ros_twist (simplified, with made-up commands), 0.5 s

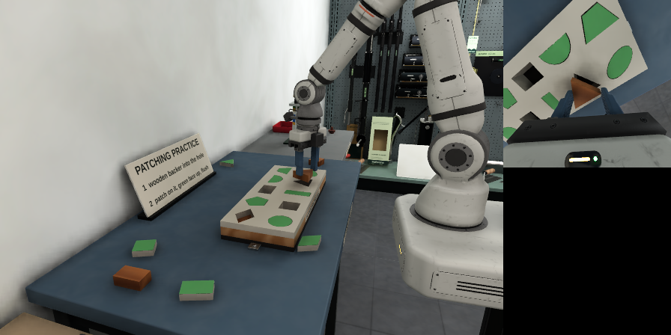R 416 -116 89, 0 0 -100, -56 -83 0, 52. Base. Camera 294 863 420, 27 -91 -32, -96 -28 -1

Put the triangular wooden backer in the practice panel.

twist: {linear: {x: -0.001, y: -0.005, z: -0.012}, angular: {x: 0.00, y: 0.00, z: 0.00}}
gripper: {position: 0.049}
cmd_vel: {linear: {x: 0.000, y: 0.000}, angular: {z: 0.000}}
